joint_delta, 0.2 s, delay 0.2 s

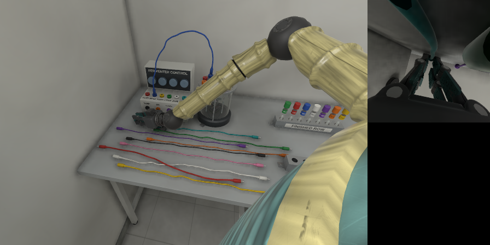R joints 96 13 46 93 -21 35 135, 862 168 30, 69 63 -37, -67 74 0, 13. Torso joints 661. Base. Camera 134 133 602, 73 -20 -66, -27 -96 -1

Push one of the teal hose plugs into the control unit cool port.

R518504501515509496493488 B500500500
